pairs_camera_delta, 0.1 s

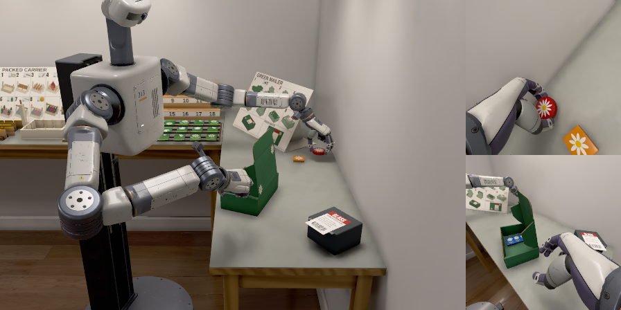R -2 108 1360, -11 53 84, 91 -29 30, 43, tips 15 18 124, 24 76 125, 7 76 125, -10 40 67, -22 39 59. L 364 -22 1882, 1 91 41, -94 -14 32, 47, tips 15 -16 124, 24 -77 126, 6 -78 125, -10 -41 57, -21 -40 52. Base. Camera 1594, 0 -91 -40

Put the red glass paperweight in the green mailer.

R: position x=+0 y=+0 z=+0 grip=+1 thumb thumb_x=+0 thumb_y=+0 thumb_z=+0 index index_x=+0 index_y=+0 index_z=+0 middle middle_x=+0 middle_y=+0 middle_z=+0 ring ring_x=+0 ring_y=+0 ring_z=+0 little little_x=+0 little_y=+0 little_z=+0 | L: position x=-26 y=-23 z=-23 rotation rx=+0.0 ry=+3.5 rz=+1.6 grip=-15 thumb thumb_x=+2 thumb_y=-26 thumb_z=-5 index index_x=-1 index_y=+14 index_z=-2 middle middle_x=+0 middle_y=+14 middle_z=-3 ring ring_x=+0 ring_y=-1 ring_z=-1 little little_x=+0 little_y=+0 little_z=+0 | base forward=+0 left=+0 turn_left=+0.0
